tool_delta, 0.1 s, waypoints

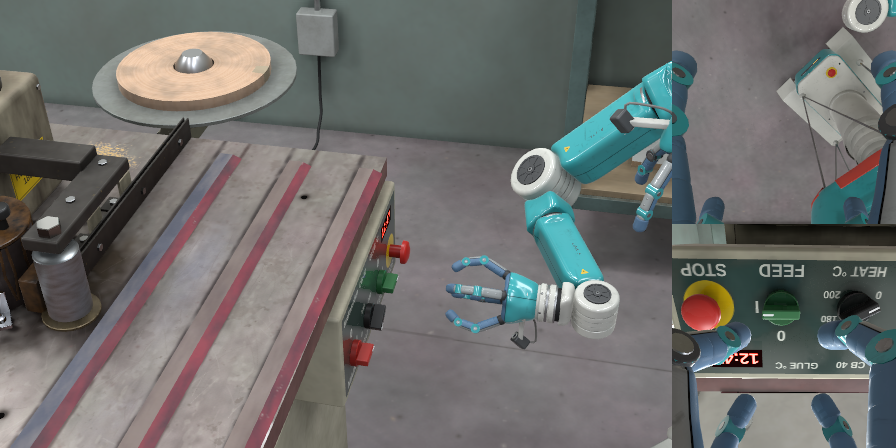R 146 983 1180, -97 0 26, -18 -70 -69, 59, tips 0 -36 123, 37 0 123, 0 36 124, -36 0 123. L 393 678 965, 0 100 0, -50 0 87, 126, tips 0 73 123, 73 0 123, 0 -73 123, -73 0 123. Camera 1641, -3 58 81, 100 5 0

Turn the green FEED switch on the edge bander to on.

done
